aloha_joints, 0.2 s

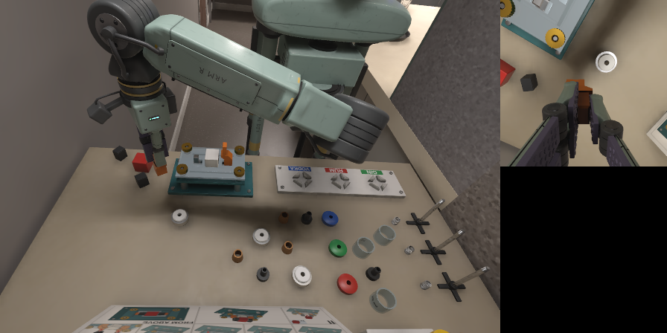R joints 2 119 71 91 59 106 -43, 492 -382 194, 0 0 -100, 86 52 0, 10. Torso joints 576. Base. Camera 862 -238 571, -68 8 -73, 2 100 9
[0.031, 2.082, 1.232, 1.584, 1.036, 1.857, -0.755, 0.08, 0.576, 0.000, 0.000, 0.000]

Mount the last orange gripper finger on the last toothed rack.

[0.003, 2.106, 1.173, 1.652, 0.969, 1.864, -1.179, 0.06, 0.577, 0.000, 0.000, 0.000]
